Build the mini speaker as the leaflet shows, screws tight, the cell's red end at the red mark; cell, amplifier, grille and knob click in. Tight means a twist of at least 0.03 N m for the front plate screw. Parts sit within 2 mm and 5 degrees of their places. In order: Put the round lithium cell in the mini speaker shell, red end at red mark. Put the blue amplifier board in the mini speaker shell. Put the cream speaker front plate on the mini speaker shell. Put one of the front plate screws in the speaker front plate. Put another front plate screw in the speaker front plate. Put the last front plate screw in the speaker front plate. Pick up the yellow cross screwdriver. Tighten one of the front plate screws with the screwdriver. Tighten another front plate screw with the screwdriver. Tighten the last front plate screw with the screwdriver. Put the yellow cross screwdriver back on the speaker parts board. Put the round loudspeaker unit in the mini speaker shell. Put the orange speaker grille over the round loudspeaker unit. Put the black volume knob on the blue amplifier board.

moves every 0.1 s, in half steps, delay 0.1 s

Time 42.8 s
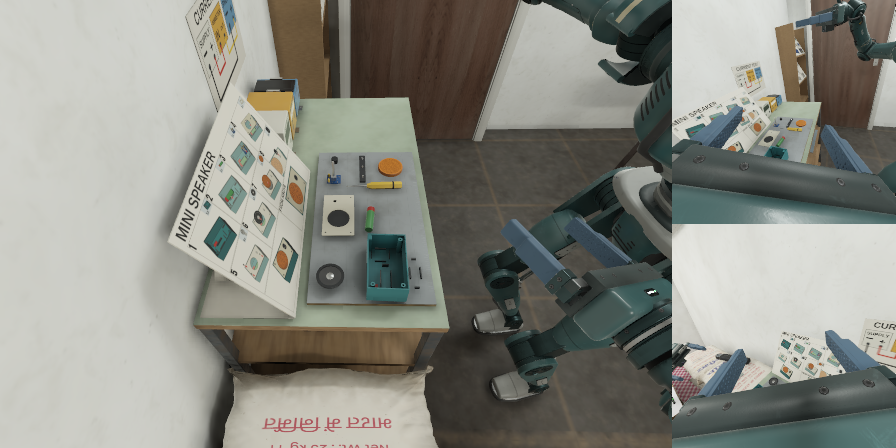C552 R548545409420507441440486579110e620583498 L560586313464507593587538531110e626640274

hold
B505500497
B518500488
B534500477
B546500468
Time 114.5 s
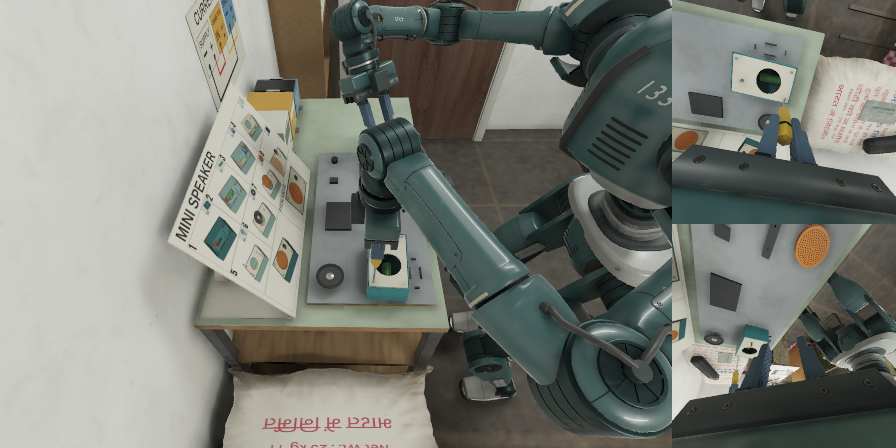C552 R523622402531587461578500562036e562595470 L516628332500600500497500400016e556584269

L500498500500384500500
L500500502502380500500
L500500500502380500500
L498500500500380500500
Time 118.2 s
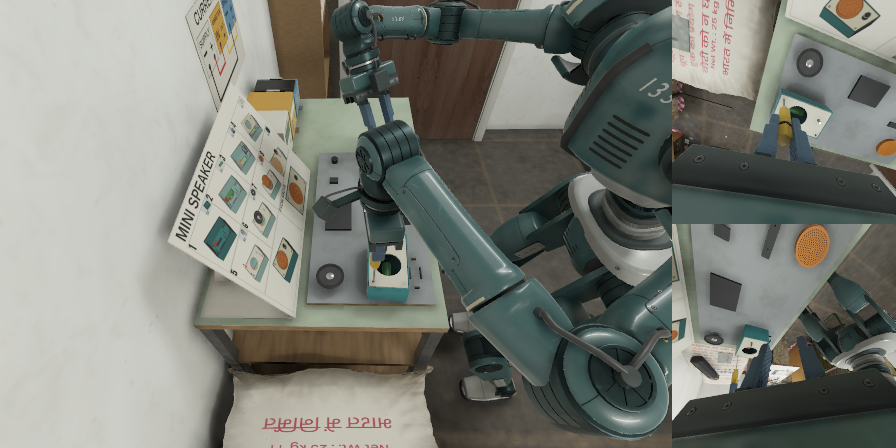C552 R523622402531587461578500562036e563595470 L516629332500600500515500599016e556587269

L498502500500620500500
L498502500502618500500
L498502502502620500500e503492493
L500502502500620500500
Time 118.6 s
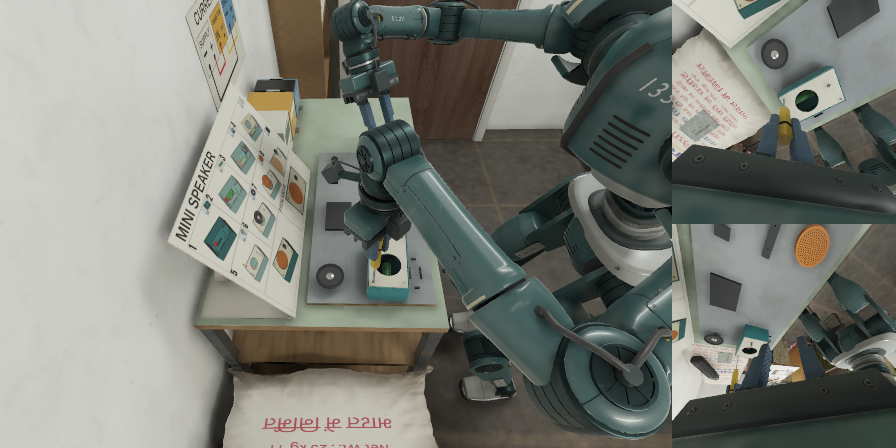C552 R523622402531587461578500562036e563595470 L516629332500600500580500560016e556586269

L500502502500620500500
L500502502502620500500
L500502502502620500500
L500502502502620500500
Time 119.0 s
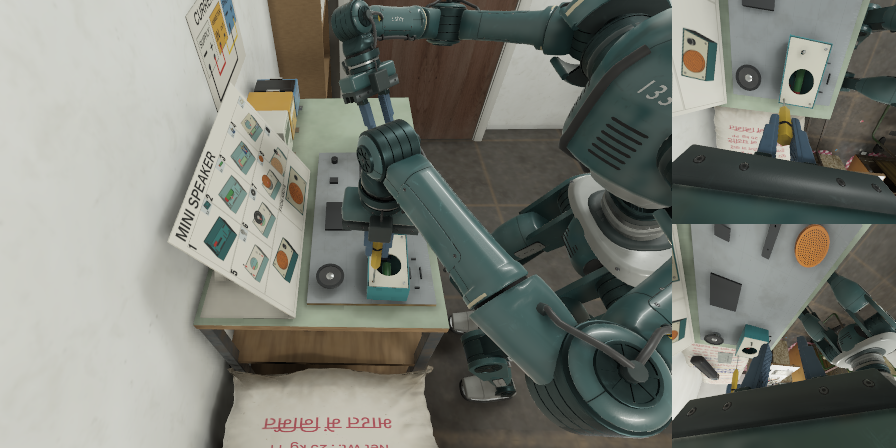C552 R523622402531587461578500562036e562595470 L516629332500600499597500476016e556585269

L500502502500620500500
L500502502500622500500
L500502502500620500500
L500502500502612500500
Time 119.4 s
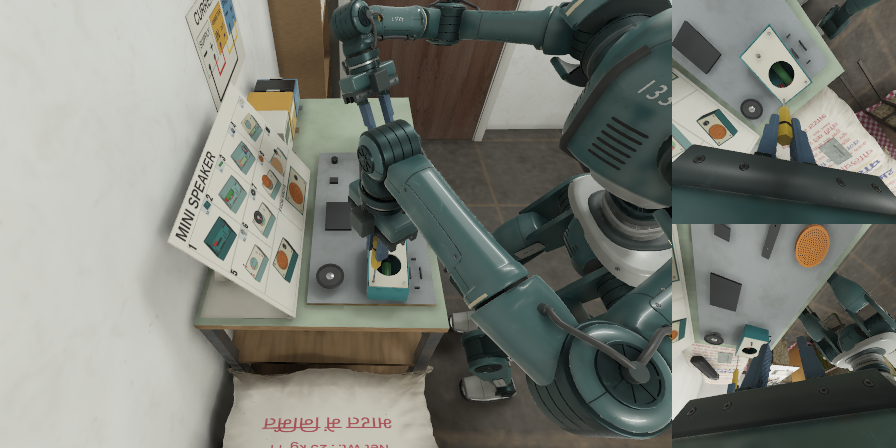C552 R523622402531587461578500562036e562595470 L516629332500600499543500410016e556585269

L500496500502570500500
L502492502500518500500
L500490502500456500500
L500494500500406500500e500494500
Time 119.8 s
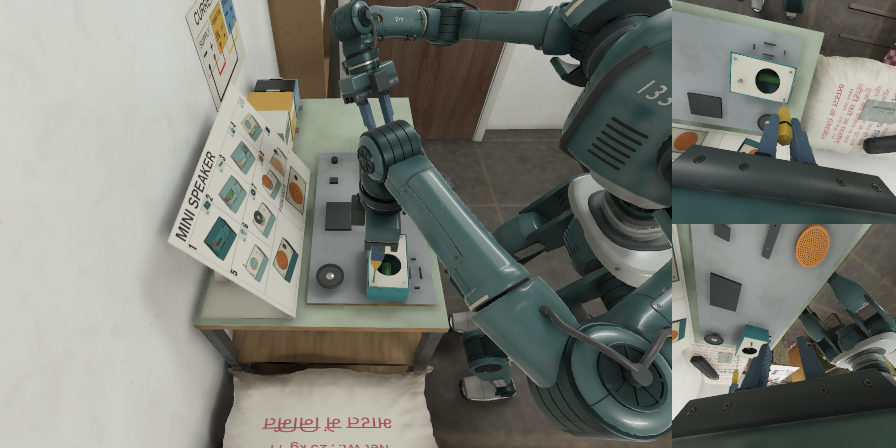C552 R523622402531587461578500562036e562595470 L516628332500600500497500400016e556585269

L500498500502384500500
L500502500502380500500
L500502500502382500500
L498500500500382500500
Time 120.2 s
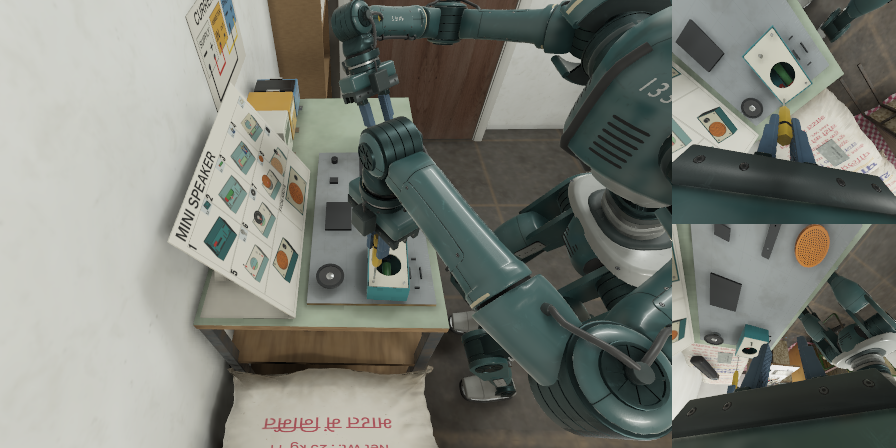C552 R523622402531587461578500562036e563595470 L516627332500600500572500431016e556585268

L500500500500380498500
L500500500502380500500
L500500500500380500500
L500500500500378500500e498496502
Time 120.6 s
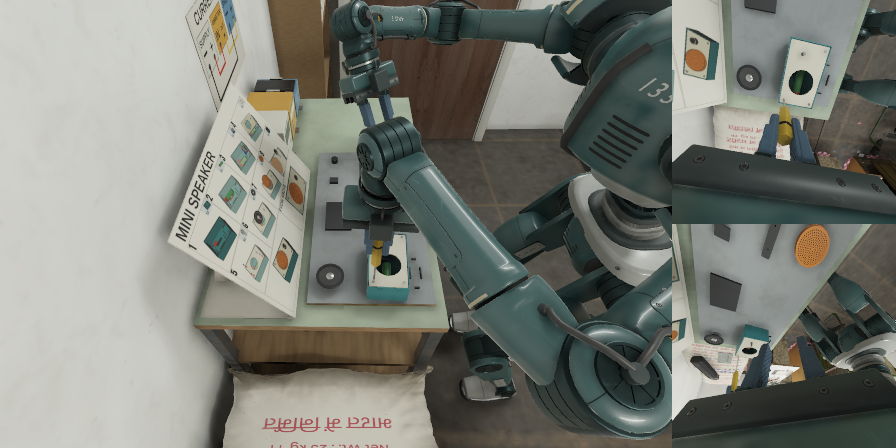C552 R523622402531587461578500562036e563595470 L516627332500600500600500500016e556585269

L500500500500380500500
L500498498502382500500
L500500498502380500500
L500500500500378500500
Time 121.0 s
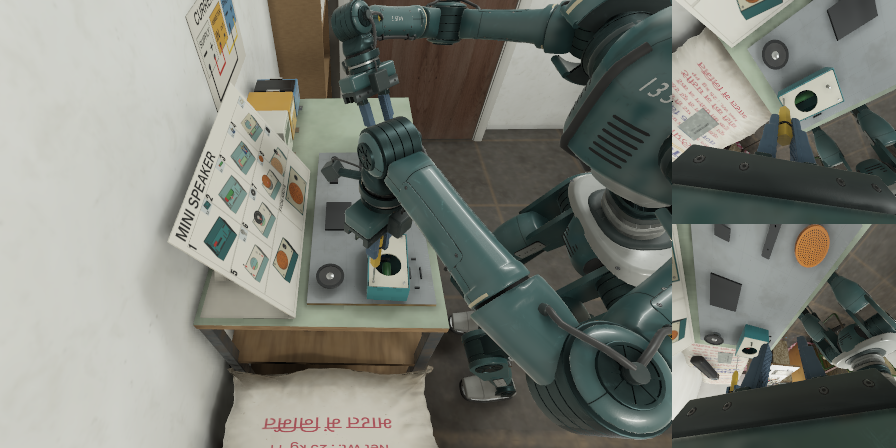C552 R523622402531587461578500562036e563595470 L516627332500600500554500584016e556585269

L500500502500380500500
L500500502500380500500
L500500500500382498500
L500500498502380498500
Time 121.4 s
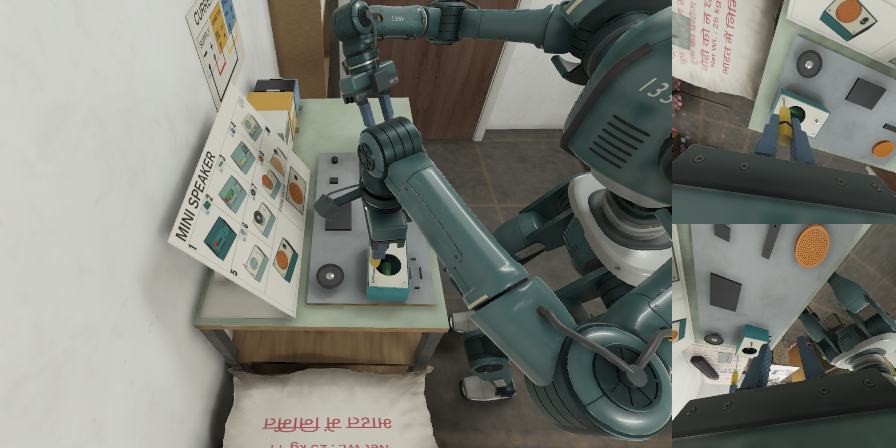C552 R523622402531587461578500562036e563595470 L516627332499600500480500598016e556586269

L502500500502380500500e500498500
L502500500500378500500
L500500500500380500500
L500500500500388500500
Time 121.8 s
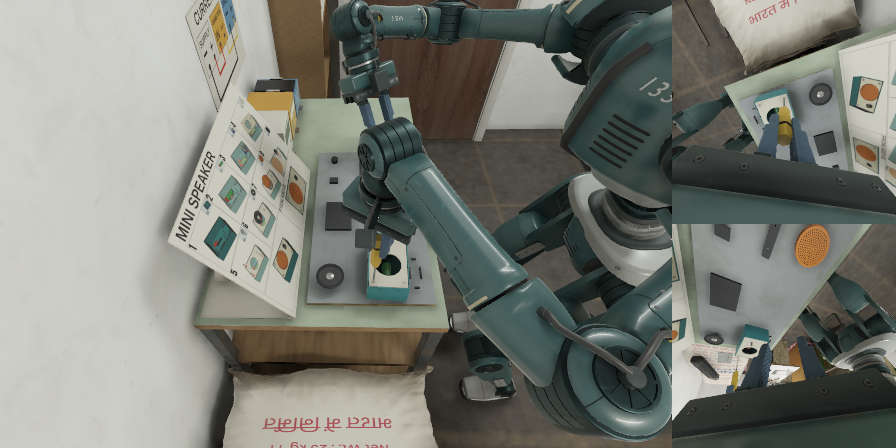C552 R523622402531587461578500562036e563595470 L516627332500600500407500536016e556586269

L500500500500428500500
hold
hold
hold
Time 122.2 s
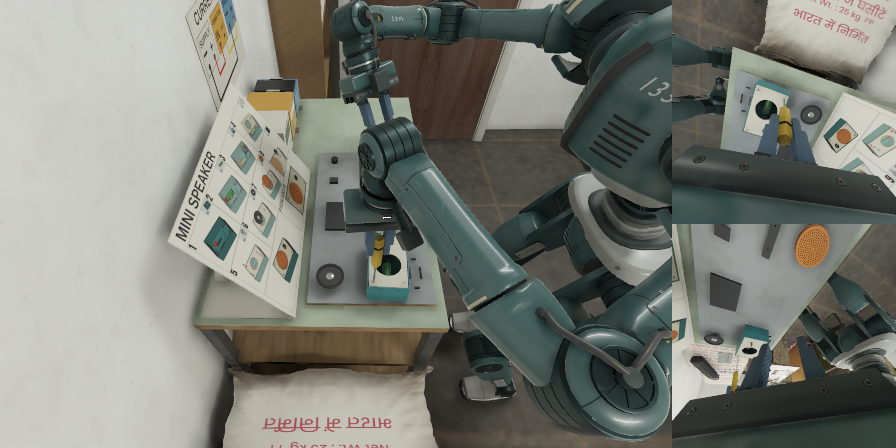C552 R523622402531587461578500562036e563595470 L516627332500600500400500494016e556587269

L500506500
L500510500500508500500
L500508498500548500500
L500504498500592500500
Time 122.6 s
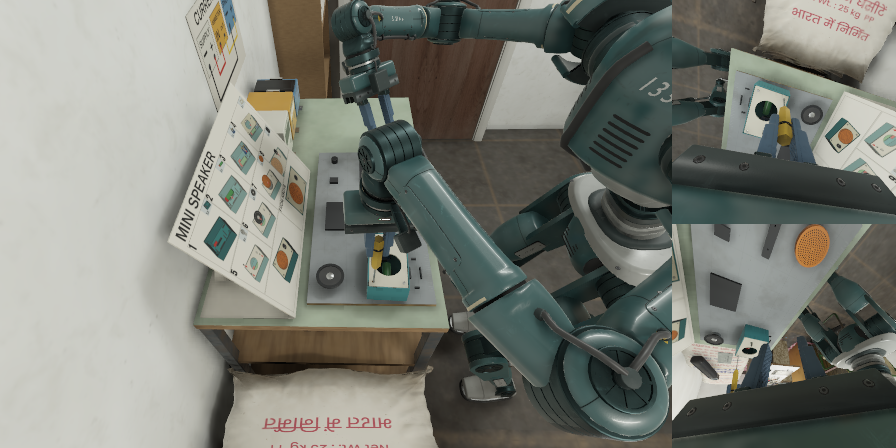C552 R523622402531587461578500562036e563595470 L516629332500600500400500508016e556587269

L500502500500614500500
L500502500498620500500
L498502500498620500500
L498502498500620500500
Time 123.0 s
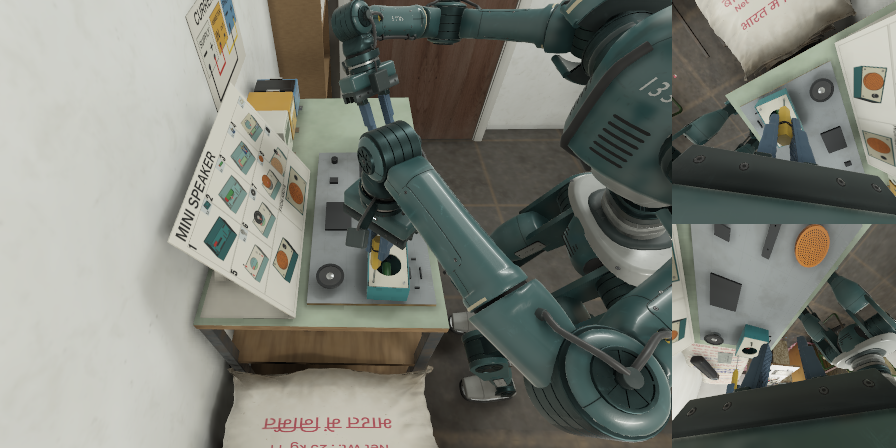C552 R523622402531587461578500562036e563595470 L516629332500600500433500574016e556587269

L498502498500620500500
L500502500500622502500
L500502500500620502500
L498502500500620502500
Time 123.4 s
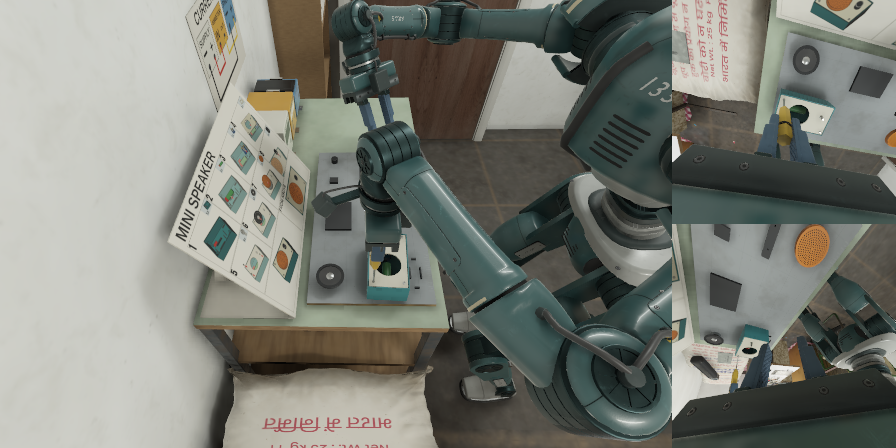C552 R523622402531587461578500562036e563595470 L516629331500600500515500599016e556586269

L498502500500618500500
L498502502500620500500
L498502502500622502500e501490496
L500502502500620502500
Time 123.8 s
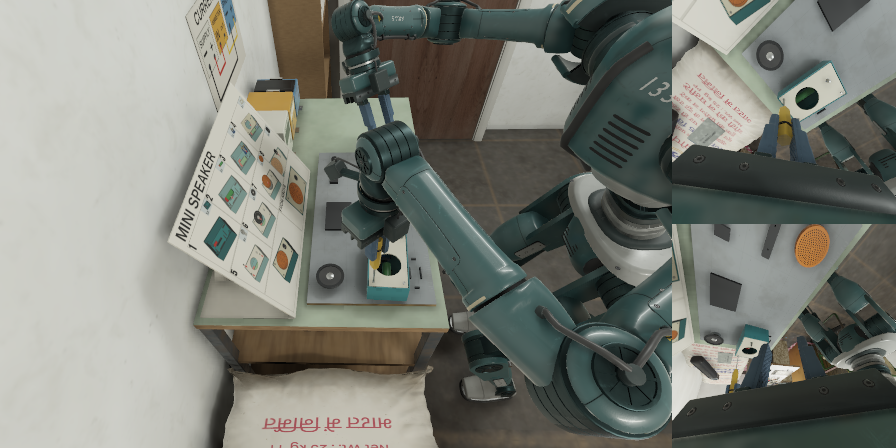C552 R523622402531587461578500562036e563595470 L516629331501600500591500541016e556585269

L500502500500620502500
L498502502500622500500
L498502502500620500500
L500502502500622500500
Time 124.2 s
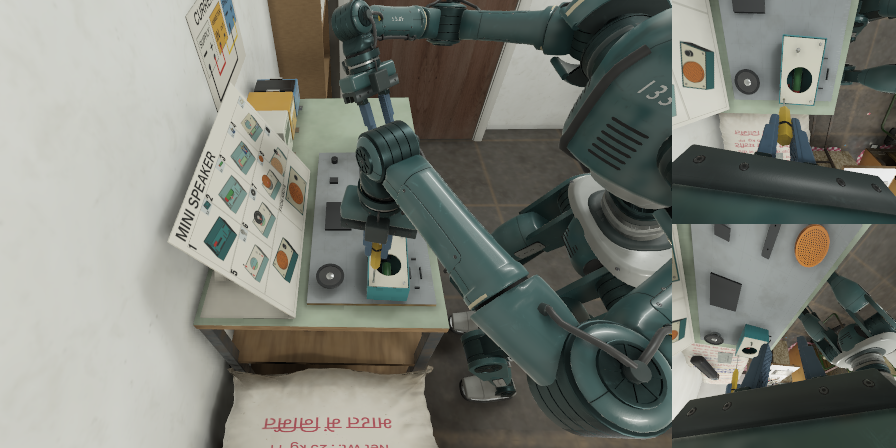C552 R523622402530587461578500562036e562595470 L516629332500600499594499466016e556585269

L500502500502620502500
L500502500502620500500
L500502502500620500500
L500500502500614500500
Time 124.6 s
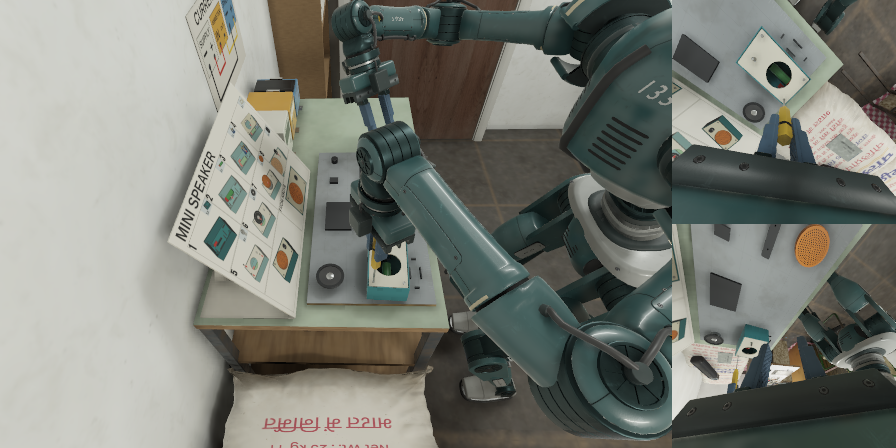C552 R523622402531587461578500562036e562595470 L516629332500600500533500406016e556585268

L500496502500572500500
L500490500500518500500
L500490500502456500500
L500496500502406500500
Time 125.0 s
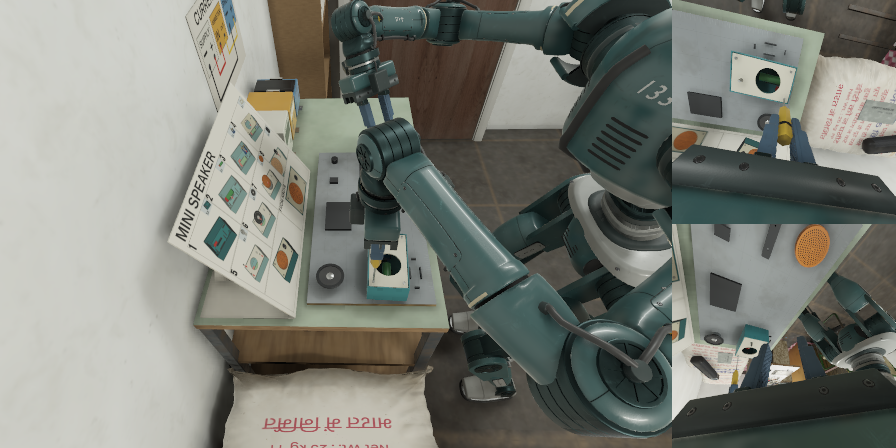C552 R523622402531587461578500562036e562595470 L516627332500600500505500400016e556584269

L500500500500382500500e500496500
L500500500500380500500
L500500500500380500500
L500502500502380500500
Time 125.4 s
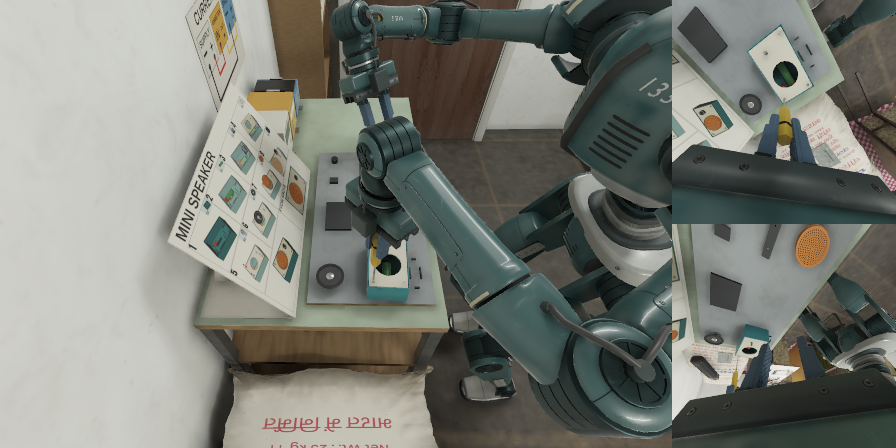C552 R523622402531587461578500562036e563595470 L516627332500600500580500440016e556584269

L500498500502382500500
L500498500500380500500
L500500500500380500500
L500500500500380500500
